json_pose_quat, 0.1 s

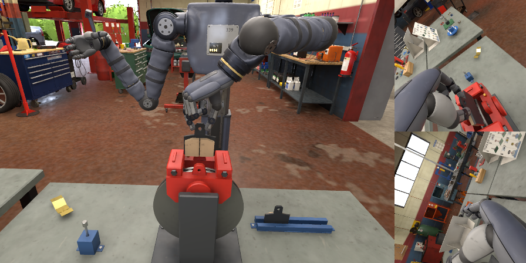R 323 -448 538, 76 64 13, 65 -72 -24, 96, tips 15 -12 123, 21 106 124, 4 106 125, -13 107 122, -28 104 102. L 610 -67 366, -4 -1 -100, -2 100 -1, 11, tips 15 -28 124, 16 -63 125, 7 -45 63, -10 -42 56, -22 -42 51. Base. Camera 1110 -53 568, -92 -4 -40, -5 100 2
{"right": {"position": [0.323, -0.448, 0.538], "rotation": [0.342, -0.644, -0.146, -0.669], "gripper": 0.096, "thumb": [0.015, -0.012, 0.123], "index": [0.021, 0.106, 0.124], "middle": [0.004, 0.106, 0.125], "ring": [-0.013, 0.107, 0.122], "little": [-0.028, 0.104, 0.102]}, "left": {"position": [0.610, -0.067, 0.366], "rotation": [0.020, 0.012, -1.000, 0.007], "gripper": 0.011, "thumb": [0.015, -0.028, 0.124], "index": [0.016, -0.063, 0.125], "middle": [0.007, -0.045, 0.063], "ring": [-0.010, -0.042, 0.056], "little": [-0.022, -0.042, 0.051]}, "base": [0.000, 0.000, 0.000]}

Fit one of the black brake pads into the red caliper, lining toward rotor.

{"left": {"position": [0.606, -0.067, 0.354], "gripper": 0.000, "thumb": [0.016, -0.039, 0.121], "index": [0.017, -0.053, 0.123]}}
